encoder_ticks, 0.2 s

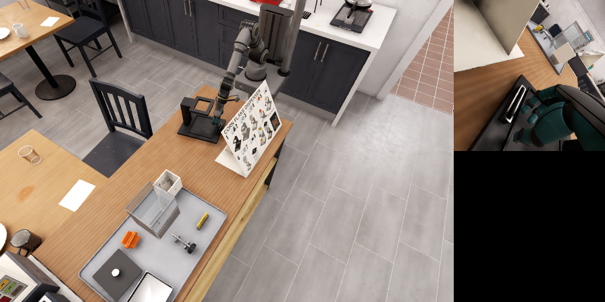R joints 9 26 11 103 -24 14 14, 579 7 926, 3 -10 -99, 100 10 2, 22, tips 10 22 106, 22 58 103, 3 55 104. Torso joints 535. Base. Camera 1386 509 1991, -51 -27 -82, -49 87 2
2147,2344,2173,3215,1770,2210,2202,22,10,22,106,22,58,103,3,55,104,535,0,0,2048

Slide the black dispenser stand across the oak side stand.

1985,2342,2013,3211,1736,2223,2409,26,11,20,106,21,58,104,5,58,105,535,0,0,2048
